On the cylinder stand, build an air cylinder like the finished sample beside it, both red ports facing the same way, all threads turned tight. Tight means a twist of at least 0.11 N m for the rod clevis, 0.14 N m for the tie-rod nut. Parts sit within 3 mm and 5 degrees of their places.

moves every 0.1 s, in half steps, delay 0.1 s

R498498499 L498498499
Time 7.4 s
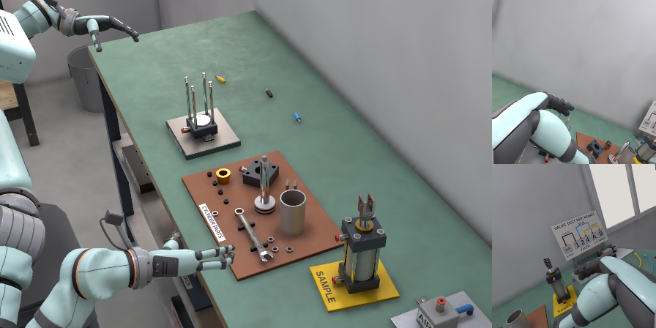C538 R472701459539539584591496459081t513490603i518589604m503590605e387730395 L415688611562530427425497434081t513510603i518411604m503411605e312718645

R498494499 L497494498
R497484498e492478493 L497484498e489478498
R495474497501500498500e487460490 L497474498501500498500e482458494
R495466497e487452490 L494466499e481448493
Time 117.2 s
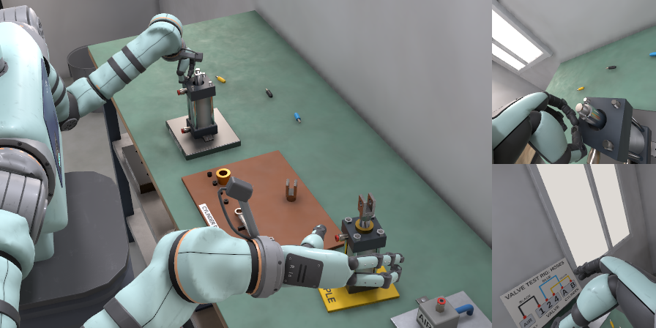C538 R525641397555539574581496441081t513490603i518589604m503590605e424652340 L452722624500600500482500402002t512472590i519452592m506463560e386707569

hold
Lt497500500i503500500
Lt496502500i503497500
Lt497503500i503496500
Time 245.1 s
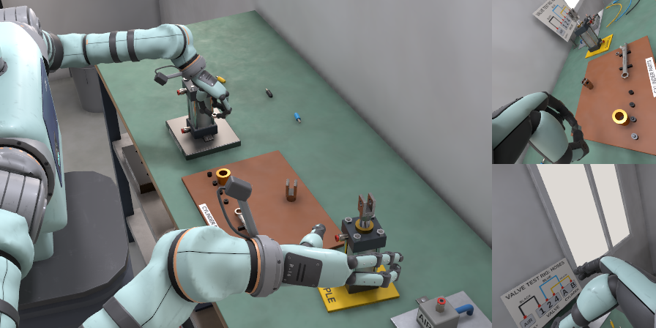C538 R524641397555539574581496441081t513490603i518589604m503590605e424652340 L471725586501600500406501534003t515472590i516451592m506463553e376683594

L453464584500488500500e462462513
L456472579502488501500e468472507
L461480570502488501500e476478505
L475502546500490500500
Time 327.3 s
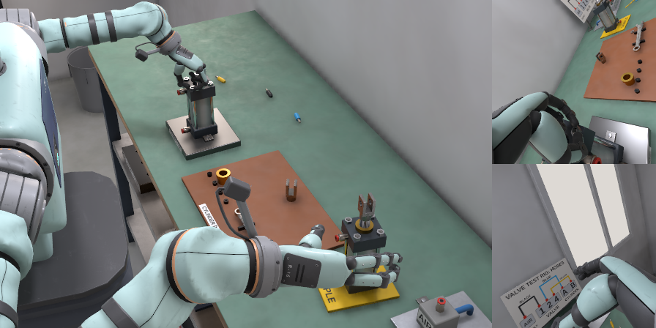C538 R524641397556539574581496441081t513490603i518589604m503590605e424652340 L456723613501600500402501519003t513473591i517452592m506463559e366677595

Lt499495498i501504498
Lt496500499i502498499
Lt495502499i504496499
Lt497502499i502495500
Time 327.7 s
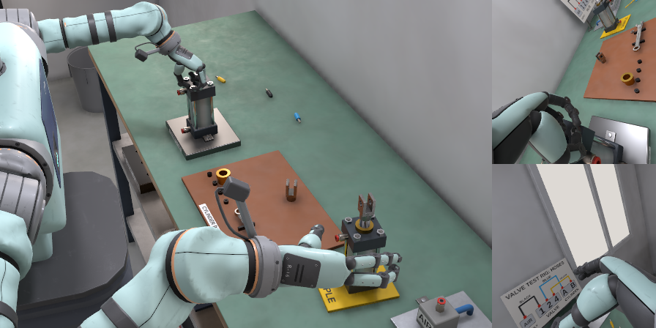C538 R524641397556539574581496441081t513490603i518589604m503590605e424652340 L456723613501600500402501519001t511472591i521454592m506463559e366677595

Lt502502500i498495501
Lt506502500i494497500
Lt507502500i493498500
Lt499500500i501500500
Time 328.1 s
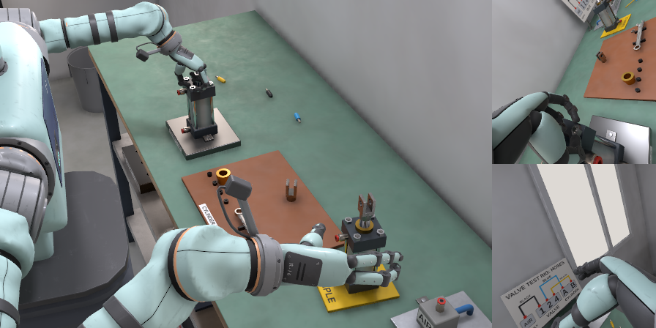C538 R524641397556539574581496441081t513490603i518589604m503590605e424652340 L457723613500600500402500519007t510475590i520448592m506463559e366677595

Lt501500500i498498500m500501503
Lt502500500i498497500
Li496498500
L500486500t502503500i498496500
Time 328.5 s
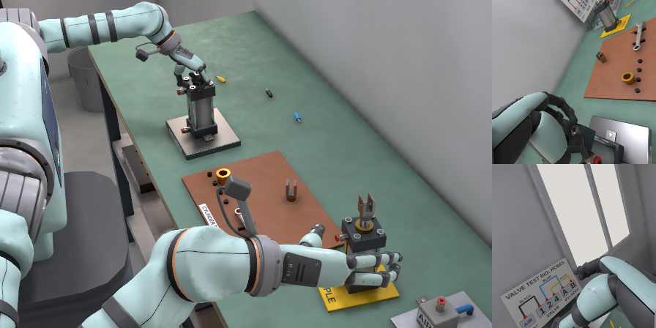C538 R524641397556539574581496441081t513490603i518589604m503590605e424652340 L457723613500600500402501519008t513476590i517446592m506464561e366677595

L500468500t500503500i498497500
L503458490500502500500
L510454476500508500500
L521476452500516500500
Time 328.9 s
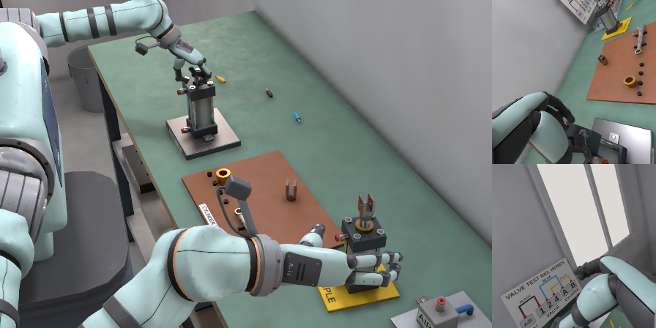C538 R524641397556539574581496441081t513490603i518589604m503590605e424652340 L457718612500600500402501520013t514478590i514443592m506464562e366674596

L534508430500524500500
L540526419498530499500e539534493
L540530417498530499500e544540489
L541532415500530500500e547538488
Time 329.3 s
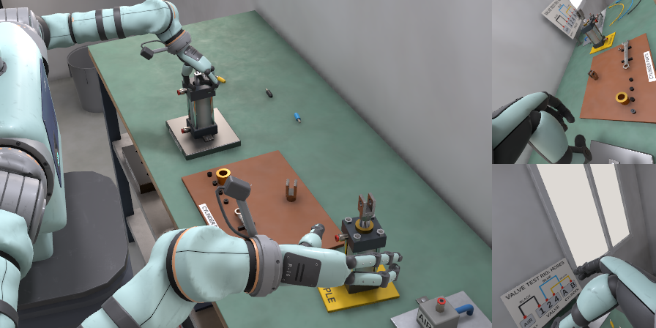C538 R524641397556539574581496441081t513490603i518589604m503590605e424652340 L464718598500600500407500536013t514479590i514442592m506464562e372676597

L541532415500530500500e550536485
L539532414498530499500e552536482
L538532416498530499500e554536478
L538532416500530500500e559536474
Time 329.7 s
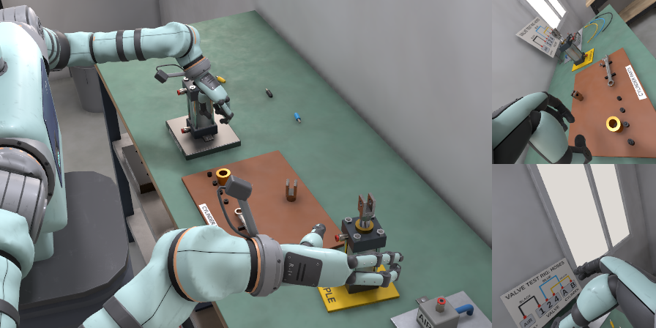C538 R524641397556539574581496441081t513490603i518589604m503590605e424652340 L473726579500600500418500557013t514479590i514442592m506464562e383684593

L539532414500530500500
L541532415500528500500
L540532417500528500500
L540532417498530499500
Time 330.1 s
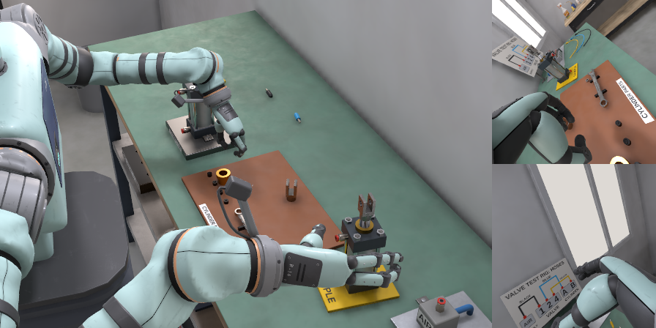C538 R524641397556539574581496441081t513490603i518589604m503590605e424652340 L481733562500600500431500572013t514479590i514442592m506464562e396691587

L538532416498530499500
L538530416501528498500
L538530416501528498500e566518443
L538530416498530499500e567514437
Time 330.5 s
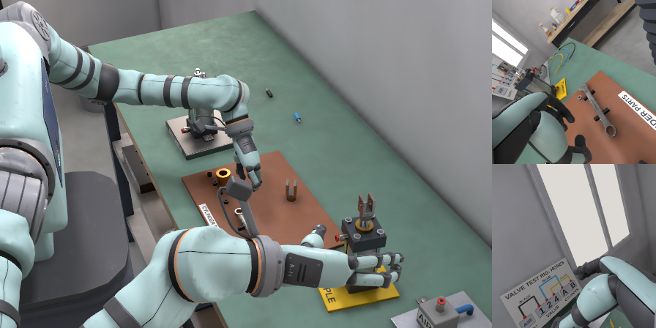C538 R525641397556539574581496441081t513490603i518589604m503590605e424652340 L491742541500600500452500587013t514479590i514442592m506464562e411696578

L539530418498530499500e570506436
L537530422501528498500
L533528424501526498500
L526522439501520498500
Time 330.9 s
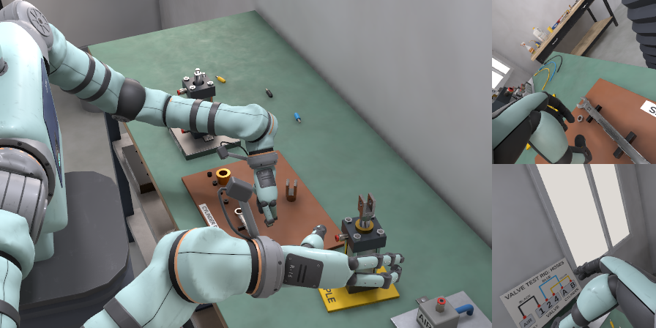C538 R525641397556539574581496441081t513490603i518589604m503590605e424652340 L500750522500600500473500596013t514479590i514442592m506464562e427698563

L517512459501514498500
L508504479500508500500
hold
hold
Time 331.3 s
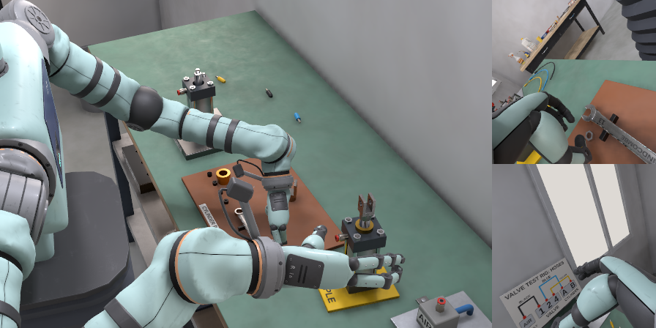C538 R525641397556539574581496441081t513490603i518589604m503590605e424652340 L505754512499600500485500599013t514479590i514442592m506464562e435696554

hold
hold
hold
hold
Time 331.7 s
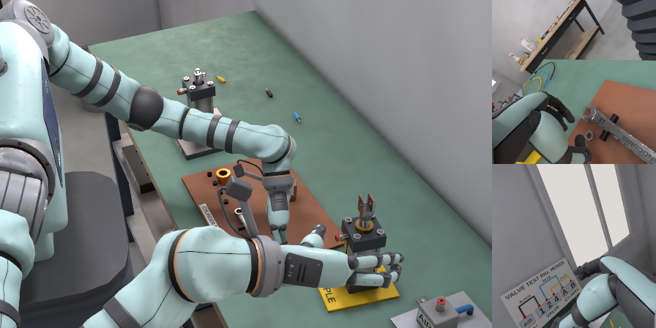C538 R524641397555539574581496441081t513490603i518589604m503590605e424652340 L505754512499600500485500599013t514479590i514442592m506464562e435696554

hold
L496498502
hold
hold
L499508502
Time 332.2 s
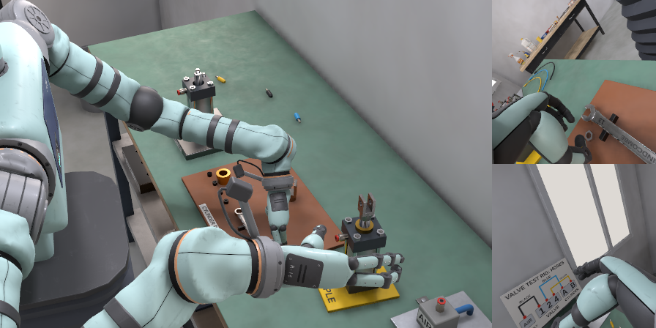C538 R525641397555539574581496441081t513490603i518589604m503590605e424652340 L504754512499600500485500599013t514479590i514442592m506464562e435696554

L499518502
L497524501
L497526501499500497500
L499524502
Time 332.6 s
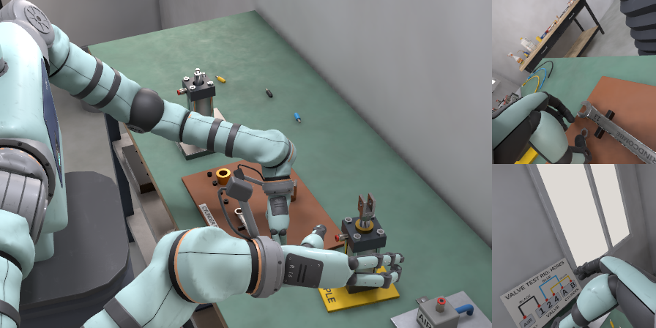C538 R525641397555539574581496441081t513490603i518589604m503590605e424652340 L505757512499600500485500599013t514479590i514442592m506464562e436696552

L498518503
L497506501
L497500501
hold
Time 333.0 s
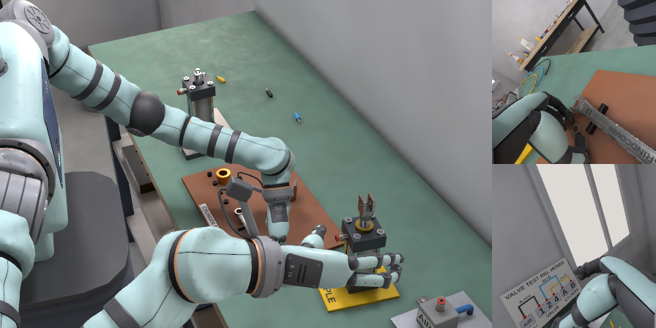C538 R524641397556539574581496441081t513490603i518589604m503590605e424652340 L505762512501600500485500599013t514479590i514443591m506464562e436697550

hold
Lt500495500i500504501
hold
Li500504500
Li500505500
hold
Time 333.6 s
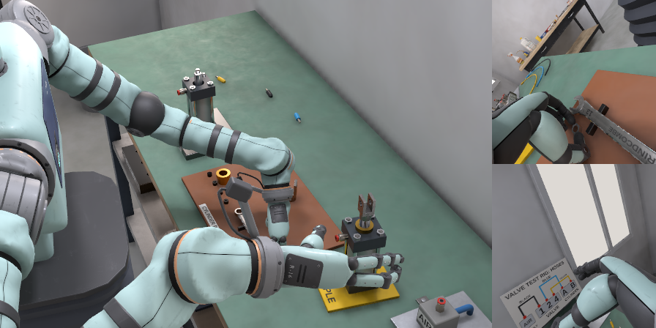C538 R525641397555539574581496441081t513490603i518589604m503590605e424652340 L505762512501600500485500599007t514475590i515446591m506464562e436697550

Lt500499500i500504501
Lt500498500
Lt500500499i500501500
Lt501498498i501503498m500500499
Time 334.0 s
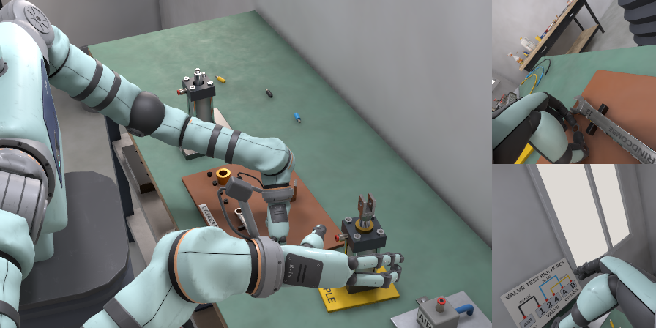C538 R524641397555539574581496441081t513490603i518589604m503590605e424652340 L505762512501600500485500599004t514474590i515450591m506464562e436697550

Lt501496497i501504497m500500497
hold
Lt500495499i500505499m500500497
Li501505499m500500497
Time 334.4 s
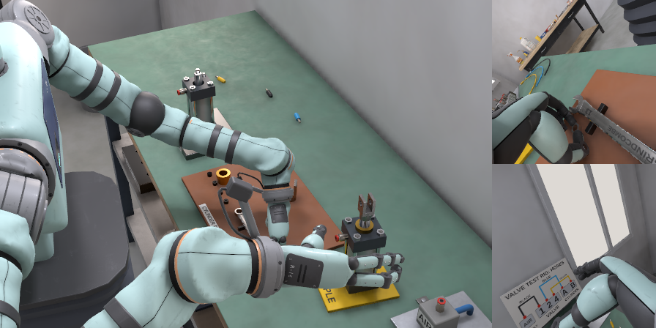C538 R525641397555539574581496441081t513490603i518589604m503590605e424652340 L505762512500600500485500599003t515473589i516451590m506464559e436697550

hold
Lt500494498i501506498m500500497
L496490502
L496472502
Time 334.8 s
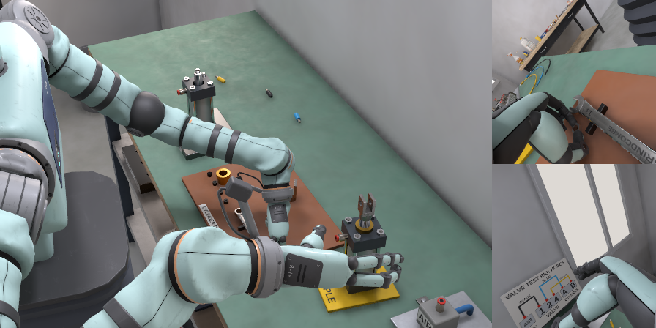C538 R524641397555539574581496441081t513490603i518589604m503590605e424652340 L505762512500600500485500599003t515473590i516451591m506464556e436697550

L499450502500498500500i501506497m500499498
L499430502500494500500
L496416502500488500500
L494404506500482500500
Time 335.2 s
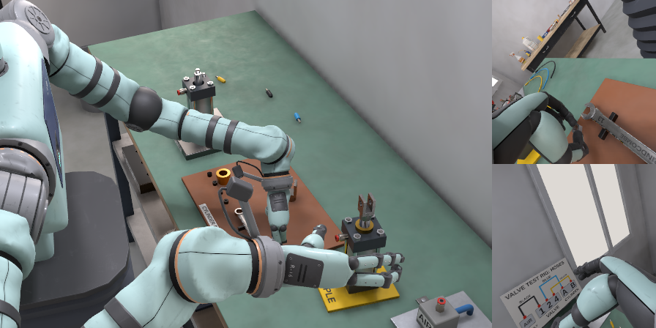C538 R525641397555539574581496441081t513490603i518589604m503590605e424652340 L505752512501600500482500598003t514473590i515451592m506463554e434696555

L496396507499480502500
L496394507497480501500
L494396515498478499500
L488400528499476502500
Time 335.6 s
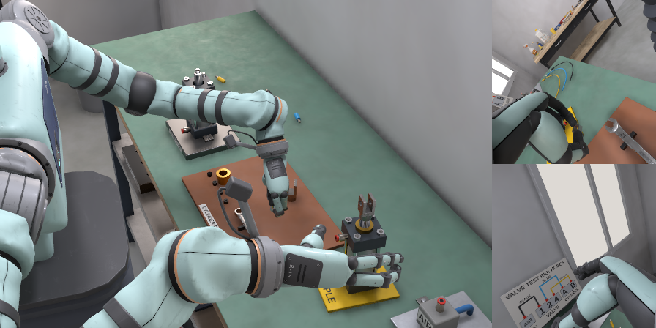C538 R524641397555539574581496441081t513490603i518589604m503590605e424652340 L504730513501600500468500595003t514473590i515451592m506463553e433692565

L481414549499474502500e482474550
L475434571500472500500e465480556
L468456586499474502500e451484560
L463478594499476502500
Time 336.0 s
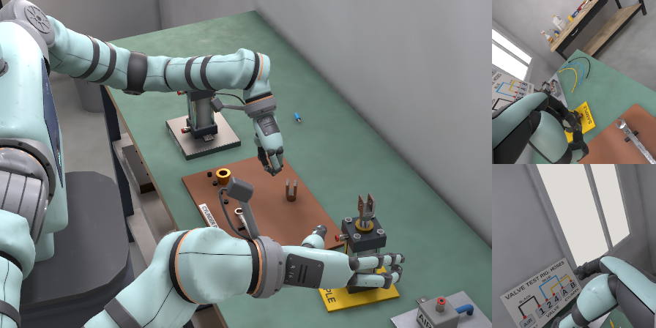C538 R525641397555539574581496441081t513490603i518589604m503590605e424652340 L501712523501600501450500586003t514473590i515451592m506463553e428686577

L463492599500478500500
L463496599500480500500
L462498596500480500500e430490536
L462498596500480500500e434490529
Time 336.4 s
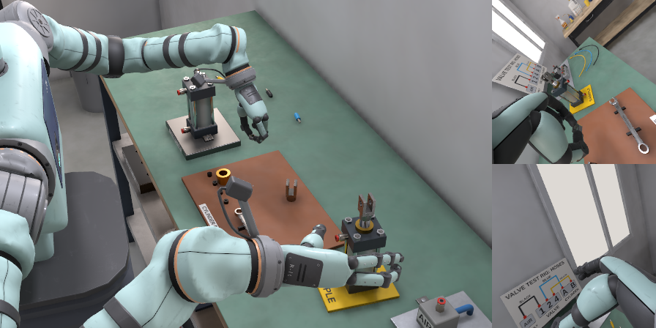C538 R524641397555539574581496441081t513490603i518589604m503590605e424652340 L494709542501600500437501578003t514473590i515451592m506463553e414684588

L464498597499480502500e435484527
L463498599502478501500e439482525
L462498596502478501500e441482521
L464498597502480501500e446484517
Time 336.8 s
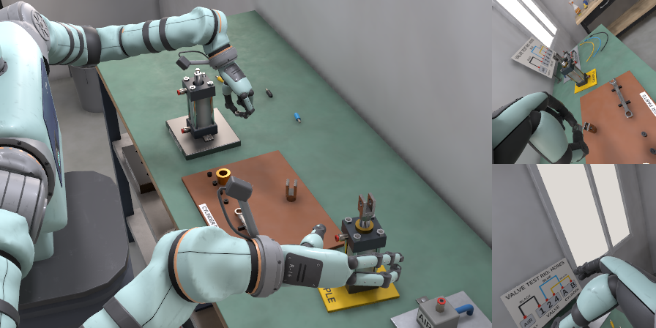C538 R524641397555539574581496441081t513490603i518589604m503590605e424652340 L485709567501600500424501565003t514473590i515451592m506463553e399681595

L464498597500480500500
L464498597500478500500
L464496597502478501500
L463498594502480501500
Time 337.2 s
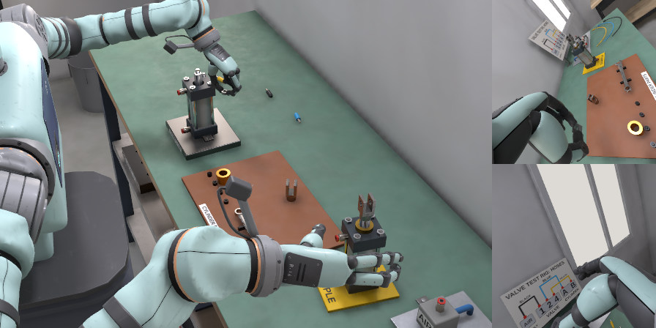C538 R524641397555539574581496441081t513490603i518589604m503590605e424652340 L478709586501600499416501554003t514473590i515451592m506463553e387677598

L463498594502480501500e473490503
L464498597502482501500
L465502595502482501500
L465506595500480500500
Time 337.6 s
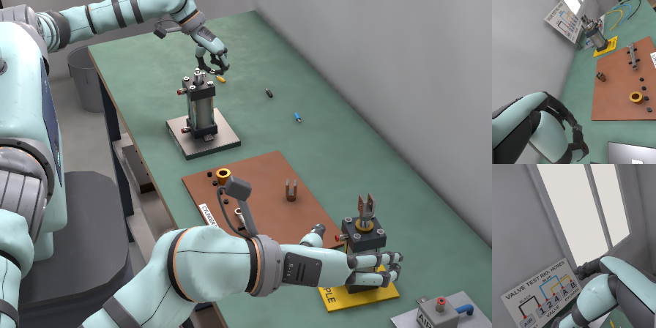C538 R524641397555539574581496441081t513490603i518589604m503590605e424652340 L470709608500600500408500540003t514473590i515451592m506463553e381674599

L471514581500480500500
L480528551502480501500
L489536526502484501500t501495499i502507496m500499499
L497536510502488501500
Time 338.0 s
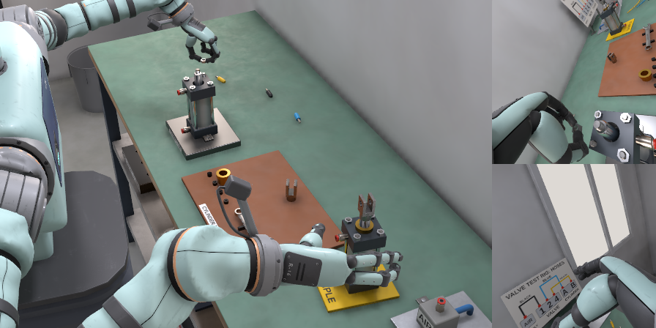C538 R524641397556539574581496441081t513490603i518589604m503590605e424652340 L463713628500600499403500524003t514473590i515451592m506463553e379673599

L500526500
hold
L499500497
hold
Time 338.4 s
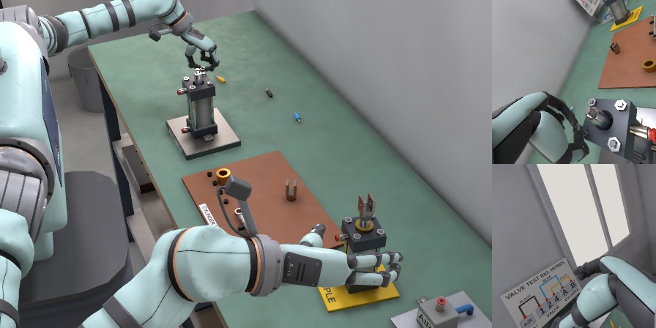C538 R524641397556539574581496441081t513490603i518589604m503590605e424652340 L462719629500600500402500519004t515473591i517452591m506462553e379676598

hold
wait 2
L501496498
hold
hold
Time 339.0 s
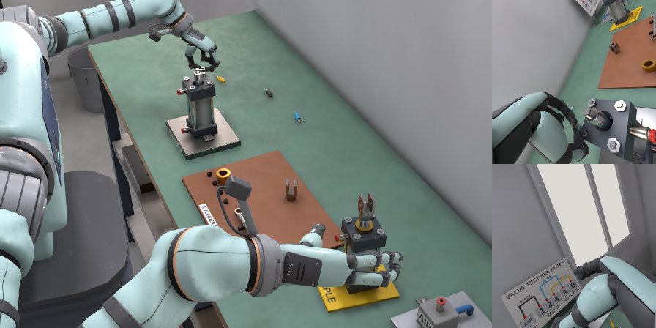C538 R524641397556539574581496441081t513490603i518589604m503590605e424652340 L463719629500600500402500519004t515473591i517452591m506462553e379676598

hold
L501504498501498498500
L501510498
L500512500501500498500
L498510499
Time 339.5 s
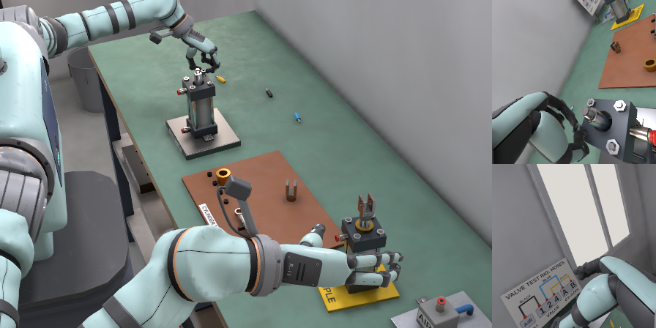C538 R524641397556539574581496441081t513490603i518589604m503590605e424652340 L463720629500600500402500518004t515473591i517452591m506462553e379677597

L498504499
hold
L500500500
hold
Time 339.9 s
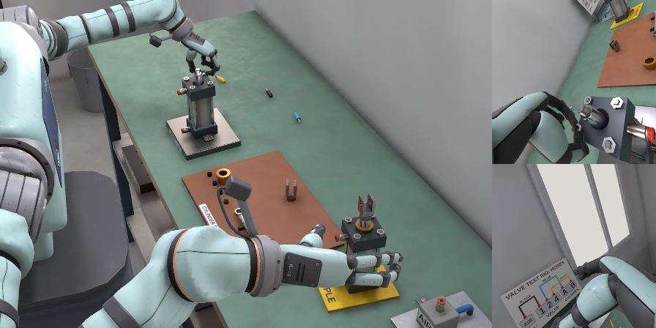C538 R524641397556539574581496441081t513490603i518589604m503590605e424652340 L463722629501600501402501518004t515473591i517452591m506462553e379678597

Lt502494497i500505497
L501496498
L503496499
L502496501
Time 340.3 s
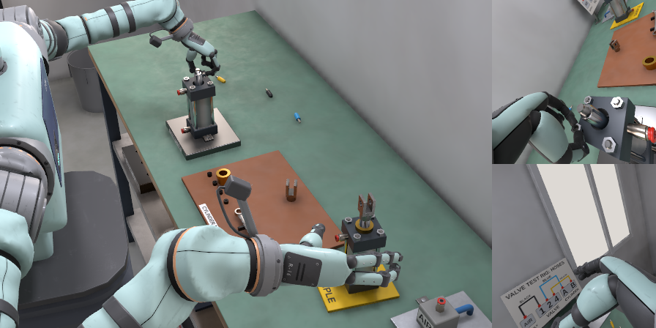C538 R524641397556539574581496441081t513490603i518589604m503590605e424652340 L463722629501600501402501518004t515473590i516452591m506462553e379678597

L499496502
L497496501
L497496498
L496498495
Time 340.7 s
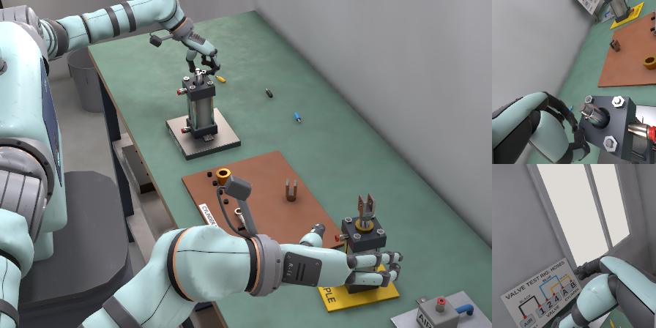C538 R524641397556539574581496441081t513490603i518589604m503590605e424652340 L463722629501600501402501518004t516473590i516452591m506462553e379678597

hold
L499498495
L501496494
L502496497
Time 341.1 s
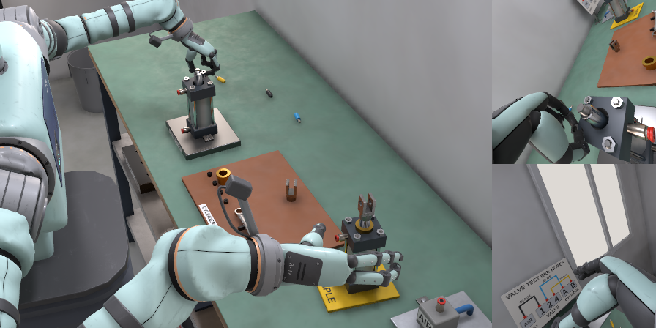C538 R524641397556539574581496441081t513490603i518589604m503590605e424652340 L463722629501600501402501518004t516473590i516452591m506462553e379678597

L504496498
L503496499
L502496501
L501498498
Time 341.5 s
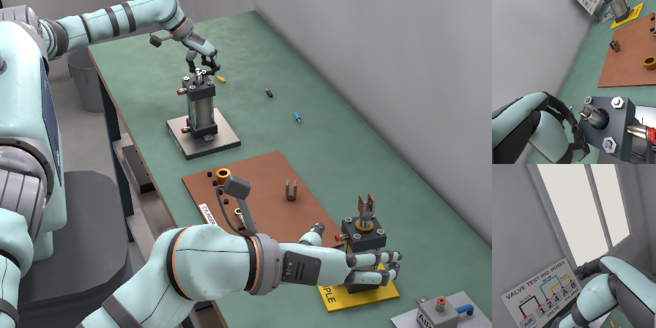C538 R524641397556539574581496441081t513490603i518589604m503590605e424652340 L463722629501600500402501518004t516473590i516452591m506462553e379678597

L499498497
hold
hold
hold
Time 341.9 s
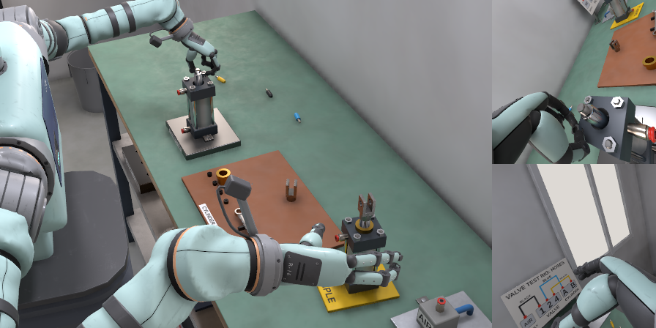C538 R524641397556539574581496441081t513490603i518589604m503590605e424652340 L463722629501600500402501518004t516473590i516452591m506462553e379678597

Li501506497
Lt500500499i500498499m500500501
Lt500503500i500495500m500500502
Lt501503500m500500503
Lt502502500i499497501
Lm500500502
Lt502500500i499500500
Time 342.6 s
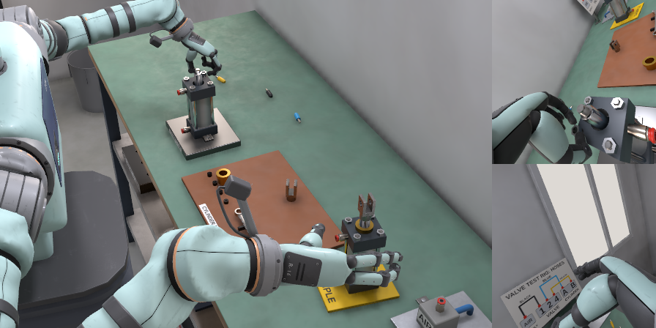C538 R524641397556539574581496441081t513490603i518589604m503590605e424652340 L463722629501600501402501518009t517476590i516448591m506462555e379678597

Lt501498499i500502499m500500501
Lt500495499i500506498m500500501
Lt499491498i501510497
L498498499t498491498i502510497
Lm500500501
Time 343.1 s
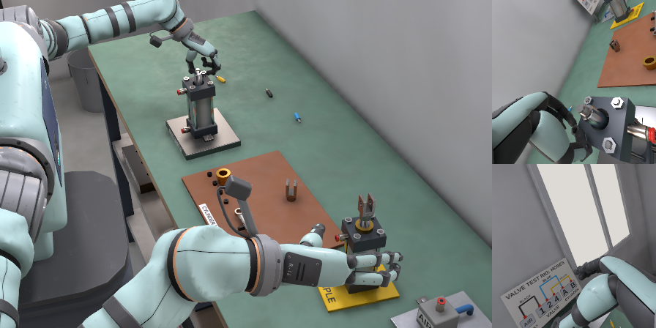C538 R524641397556539574581496441081t513490603i518589604m503590605e424652340 L463722629501600501402501518005t518474590i516452590m506462557e379678597

Lt498492497
Lt498492496
Lt498491496
Lt498491496i501508496
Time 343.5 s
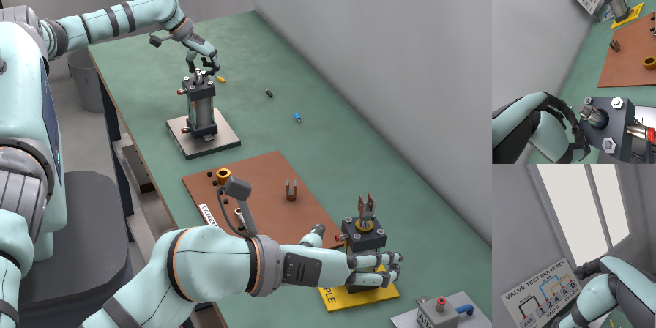C538 R524641397556539574581496441081t513490603i518589604m503590605e424652340 L463722629501600501402501518004t516474591i517452591m506462558e379678597

Lt498490496
Lt498490496
hold
Lt497498500i502501500
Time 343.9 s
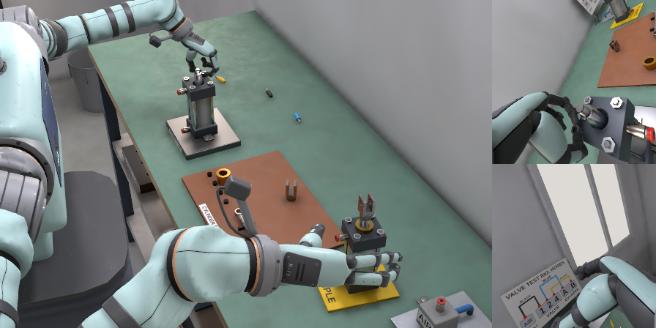C538 R524641397556539574581496441081t513490603i518589604m503590605e424652340 L463722629501600501402501518003t513473591i520453591m506462558e379678597

Lt497500500i503499500
Lt496501499i504496500
Lt498501499i502496500
Lt503502499i498496500m500500501
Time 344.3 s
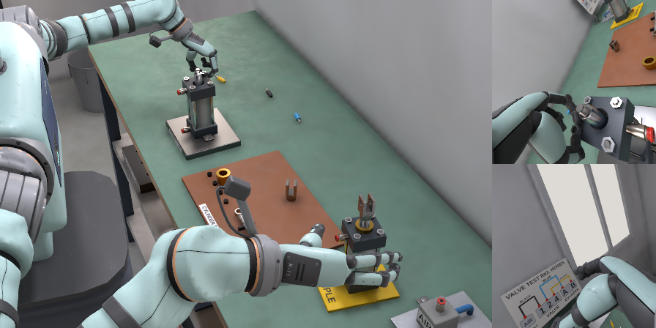C538 R524641397556539574581496441081t513490603i518589604m503590605e424652340 L463722629501600501402501518004t509473591i523453591m506462558e379678597

Lt507502500i493497500
Lt510502500i491498500
Lt508500500i494500500
Lt504497499i497504499
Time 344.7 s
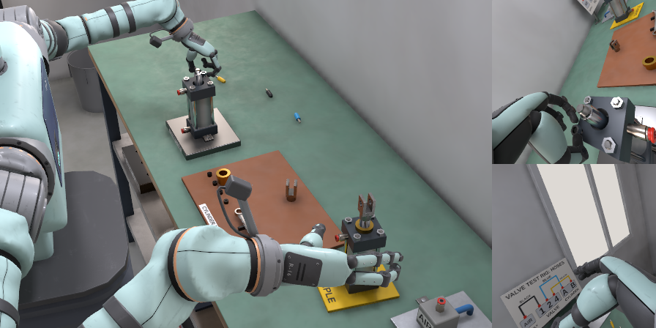C538 R524641397556539574581496441081t513490603i518589604m503590605e424652340 L463722629501600501402501518008t512476590i520448591m506462558e379678597

Lt501493498i500508498
Lt500490498i502510497
Lt498492498
hold
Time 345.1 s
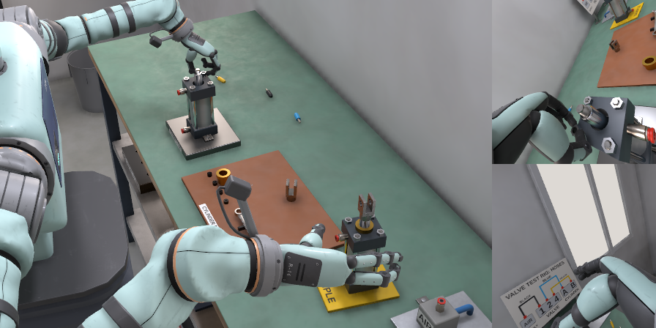C538 R524641397556539574581496441081t513490603i518589604m503590605e424652340 L463722629501600501402501518004t518473590i516452591m506462559e379678597

Lt497492497i501508496
hold
Lt497492496
Lt497491496
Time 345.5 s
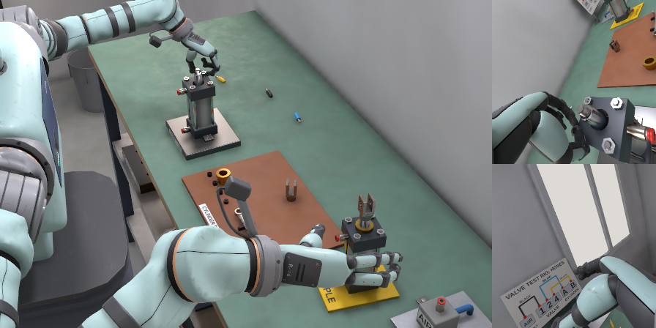C538 R524641397556539574581496441081t513490603i518589604m503590605e424652340 L463722628501600501402501518004t516473591i517452592m506462559e379678597

Li501509495
Li501509496
Lt499490496
Lt497499500i502500500
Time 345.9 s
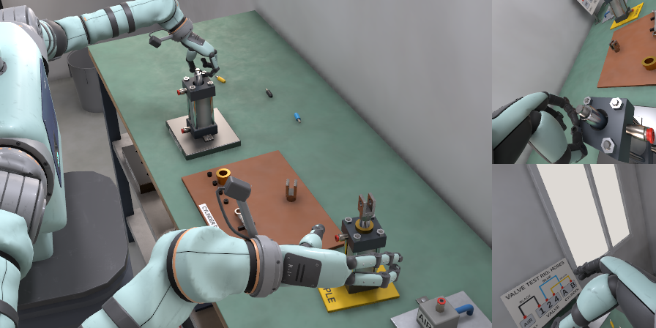C538 R524641397556539574581496441081t513490603i518589604m503590605e424652340 L463722628501600501402501518003t512473591i521453591m506462559e379678597

Lt496501500i503497500
Lt497502499
Lt500502499i500496499
Lt505502499i495496499
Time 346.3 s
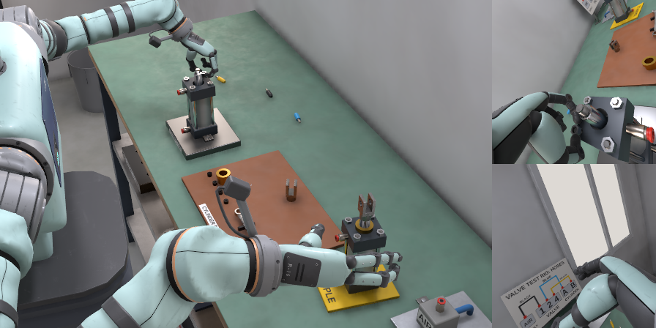C538 R524641397556539574581496441081t513490603i518589604m503590605e424652340 L463722629501600501402501518004t509473591i523452591m506462559e379678597

Lt509502500i491497500
Lt509501500
Lt506499500i496502500
Lt502494498i500507498
